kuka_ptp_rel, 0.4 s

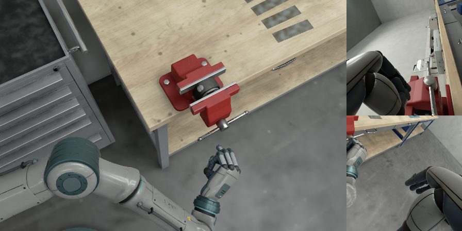R joints 149 14 43 79 -22 -57 27, 599 0 1162, 0 0 -100, 88 48 0, 93, tips 15 -10 122, 21 103 119, 4 105 123, -13 105 119, -28 101 98. L joints 109 15 34 79 -7 127 -152, 660 307 979, 0 97 -22, -86 -11 -49, 0, tips 21 -45 80, 18 -50 119, 6 -36 86, -9 -31 78, -20 -32 71. Torso joints 772. Camera 500 104 1778, 7 37 -93, 98 -18 0

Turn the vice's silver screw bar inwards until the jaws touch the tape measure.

R: PTP_REL {A1 -0.01, A2 -0.06, A3 0.01, A4 -0.04, A5 0.01, A6 -0.01, A7 0.02}
L: PTP_REL {A1 -0.26, A2 -0.12, A3 -1.35, A4 -0.43, A5 -0.83, A6 -0.83, A7 -0.15}
